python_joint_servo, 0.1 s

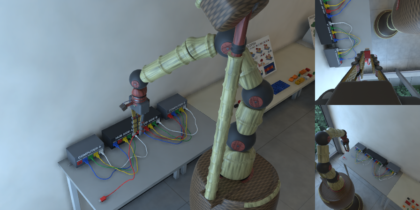R joints -36 -7 31 106 0 49 123, 396 268 391, 0 1 -100, -100 -6 0, 19. Torso joints 344. Base. Camera -592 879 1423, 65 -46 -61, -57 -82 3
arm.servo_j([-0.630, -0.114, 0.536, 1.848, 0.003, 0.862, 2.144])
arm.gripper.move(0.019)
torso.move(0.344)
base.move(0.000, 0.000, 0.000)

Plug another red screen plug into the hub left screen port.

arm.servo_j([-0.589, -0.120, 0.565, 1.882, -0.008, 0.806, 1.935])
arm.gripper.move(0.009)
